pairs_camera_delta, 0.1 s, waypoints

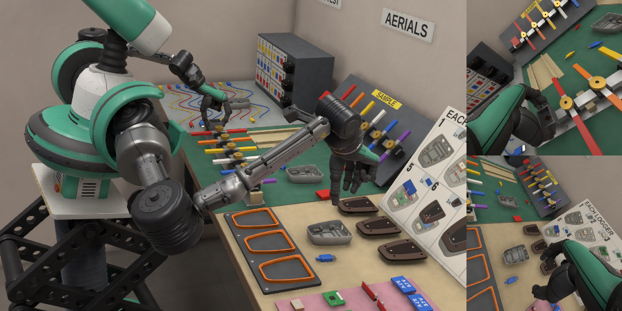R 220 73 1036, -4 91 42, 61 -31 73, 50, tips 15 14 125, 24 79 125, 7 80 125, -10 41 66, -21 40 59. L -56 -106 1651, -2 91 41, -96 10 -26, 34, tips 16 -20 124, 24 -69 125, 6 -69 125, -10 -42 56, -22 -42 51. Base. Camera 670, 4 -91 -42

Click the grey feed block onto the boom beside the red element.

R: position x=+0 y=+1 z=+0 rotation rx=-0.2 ry=-0.4 rz=-0.4 grip=+1 thumb thumb_x=+0 thumb_y=+1 thumb_z=+0 index index_x=+0 index_y=+0 index_z=+0 middle middle_x=+0 middle_y=+0 middle_z=+0 ring ring_x=+0 ring_y=+0 ring_z=+0 little little_x=+0 little_y=+0 little_z=-1 | L: position x=+0 y=+6 z=+3 rotation rx=+0.0 ry=+0.0 rz=+0.1 grip=-14 thumb thumb_x=+2 thumb_y=-31 thumb_z=-9 index index_x=-2 index_y=+16 index_z=-5 middle middle_x=+0 middle_y=+15 middle_z=-6 ring ring_x=+0 ring_y=-1 ring_z=+0 little little_x=+0 little_y=+0 little_z=+0 | base forward=+0 left=+0 turn_left=+0.0
